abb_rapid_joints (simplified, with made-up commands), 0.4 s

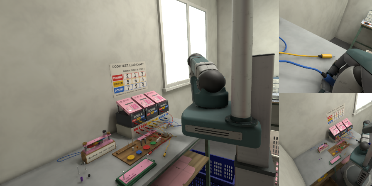R joints 64 66 130 -62 36, 268 -356 -4, 41 -5 -91, -4 -100 3, 0, tips 17 41 105, 19 50 108, 7 45 62. Torso joints 721. Camera -76 733 527, 58 -79 -18, -81 -57 -10
MoveAbsJ [64.2,66.4,130.4,-61.8,35.8], v10, fine, tool0;
g_MoveTo 0.0;
Set_thumb [17.4,40.6,105.5];
Set_index [19.3,50.1,107.7];
Set_middle [6.6,45.2,62.4];
Set_torso [720.8];

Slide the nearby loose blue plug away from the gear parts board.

MoveAbsJ [64.2,66.5,130.3,-61.9,35.9], v10, fine, tool0;
g_MoveTo 7.8;
Set_thumb [17.4,27.6,106.4];
Set_index [17.3,66.2,107.7];
Set_middle [6.6,44.2,72.7];
